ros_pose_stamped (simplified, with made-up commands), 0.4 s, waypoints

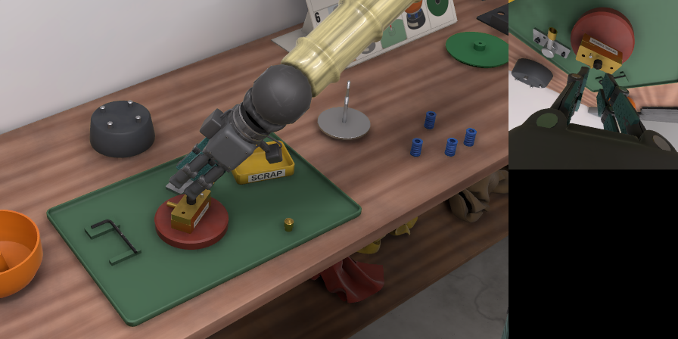R 723 95 112, 53 28 -80, -47 88 0, 26. Camera -2 807 957, 50 -59 -63, -75 -66 3
pose: {position: {x: 0.7228, y: 0.0954, z: 0.1116}, orientation: {x: -0.229, y: 0.920, z: 0.078, w: 0.309}}
gripper: {position: 0.0258}

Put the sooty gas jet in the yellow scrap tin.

pose: {position: {x: 0.7314, y: 0.0992, z: 0.0875}, orientation: {x: -0.229, y: 0.920, z: 0.078, w: 0.309}}
gripper: {position: 0.0260}
